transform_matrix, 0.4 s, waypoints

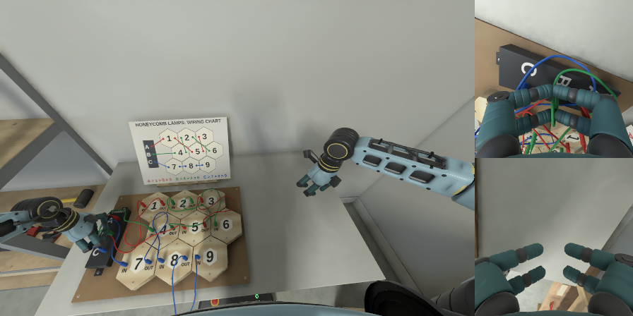R 402 -303 171, -2 0 -100, 34 -94 0, 25, tips 18 -20 109, 19 21 109, -19 20 109, -19 -19 109. L 346 456 58, -1 -17 -99, 94 35 -6, 0, tips 19 5 109, 19 -6 110, -19 -7 107, -19 9 106. Base. Head -5 48. Camera 129 -9 672, 67 -6 -74, -9 -100 0
right matrix: 0.939 0.344 -0.015 0.402 0.344 -0.939 -0.004 -0.303 -0.016 -0.002 -1.000 0.171; gripper: 0.025; thumb: 0.018 -0.020 0.109; index: 0.019 0.021 0.109; middle: -0.019 0.020 0.109; ring: -0.019 -0.019 0.109
left matrix: -0.354 0.935 -0.005 0.346 0.922 0.348 -0.167 0.456 -0.154 -0.064 -0.986 0.058; gripper: 0.000; thumb: 0.019 0.005 0.109; index: 0.019 -0.006 0.110; middle: -0.019 -0.007 0.107; ring: -0.019 0.009 0.106
base: 0.000 0.000 0.000
head: -0.087 0.837

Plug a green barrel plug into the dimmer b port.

right matrix: 0.936 0.351 -0.016 0.403 0.351 -0.936 0.000 -0.302 -0.015 -0.005 -1.000 0.171; ring: -0.019 -0.019 0.108
left matrix: -0.352 0.936 0.002 0.346 0.923 0.348 -0.163 0.456 -0.153 -0.056 -0.987 0.055; thumb: 0.019 -0.001 0.106; index: 0.019 0.003 0.103; middle: -0.019 0.000 0.104; ring: -0.019 0.002 0.105
